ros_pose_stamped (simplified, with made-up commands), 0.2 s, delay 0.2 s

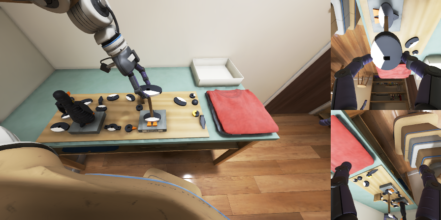R 322 -318 1041, 5 26 -96, -98 18 0, 126, tips 0 -74 146, 0 74 147. L 366 196 1023, 14 -36 -92, 93 37 -1, 52, tips 0 36 145, 0 -32 146. Base. Head 20 52. Camera 97 25 1296, 58 21 -79, 34 -94 0
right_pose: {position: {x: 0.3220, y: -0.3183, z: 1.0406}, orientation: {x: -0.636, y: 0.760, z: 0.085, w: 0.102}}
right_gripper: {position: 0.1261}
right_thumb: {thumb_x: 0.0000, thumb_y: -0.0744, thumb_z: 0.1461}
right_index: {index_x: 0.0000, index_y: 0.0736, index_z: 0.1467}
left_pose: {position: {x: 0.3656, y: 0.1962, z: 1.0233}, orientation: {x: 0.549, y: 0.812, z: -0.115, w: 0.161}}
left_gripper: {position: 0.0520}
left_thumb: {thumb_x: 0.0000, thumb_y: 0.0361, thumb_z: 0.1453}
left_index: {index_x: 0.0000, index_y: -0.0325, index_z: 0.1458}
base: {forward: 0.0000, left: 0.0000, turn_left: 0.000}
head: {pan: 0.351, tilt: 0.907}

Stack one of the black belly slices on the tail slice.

right_pose: {position: {x: 0.3221, y: -0.3181, z: 1.0405}, orientation: {x: -0.636, y: 0.760, z: 0.085, w: 0.102}}
left_pose: {position: {x: 0.3654, y: 0.1976, z: 1.0076}, orientation: {x: 0.549, y: 0.812, z: -0.116, w: 0.163}}
left_gripper: {position: 0.0367}
left_thumb: {thumb_x: 0.0000, thumb_y: 0.0071, thumb_z: 0.1372}
left_index: {index_x: 0.0000, index_y: 0.0055, index_z: 0.1308}
base: {forward: 0.0001, left: 0.0000, turn_left: 0.000}
head: {pan: 0.348, tilt: 0.907}
